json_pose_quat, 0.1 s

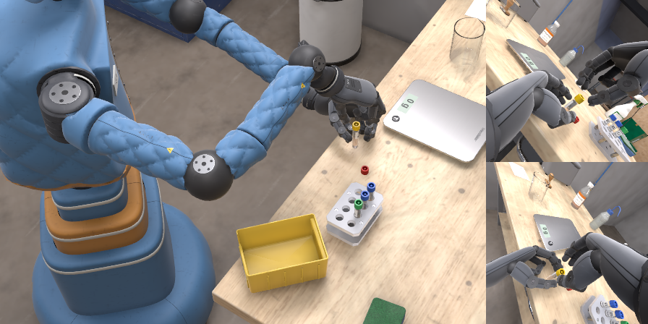R 653 -268 99, 2 0 -100, 99 -10 2, 30, tips 17 23 123, 26 70 124, 6 71 125, -13 40 66. L 654 -268 40, 3 -99 -10, -100 -3 0, 25, tips 17 -27 123, 26 -69 124, 6 -69 124, -13 -40 66. Camera 314 -1375 1409, 5 62 -78, 98 -17 -7
{"right": {"position": [0.653, -0.268, 0.099], "rotation": [0.006, 0.741, 0.671, 0.006], "gripper": 0.030, "thumb": [0.017, 0.023, 0.123], "index": [0.026, 0.070, 0.124], "middle": [0.006, 0.071, 0.125], "ring": [-0.013, 0.040, 0.066]}, "left": {"position": [0.654, -0.268, 0.040], "rotation": [0.469, 0.530, -0.517, 0.481], "gripper": 0.025, "thumb": [0.017, -0.027, 0.123], "index": [0.026, -0.069, 0.124], "middle": [0.006, -0.069, 0.124], "ring": [-0.013, -0.040, 0.066]}}

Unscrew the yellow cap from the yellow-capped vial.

{"right": {"position": [0.651, -0.270, 0.108], "rotation": [0.040, 0.740, 0.670, 0.034], "index": [0.025, 0.070, 0.124]}, "left": {"gripper": 0.013, "thumb": [0.018, -0.038, 0.120], "index": [0.026, -0.064, 0.123], "middle": [0.006, -0.064, 0.122], "ring": [-0.013, -0.040, 0.064]}}
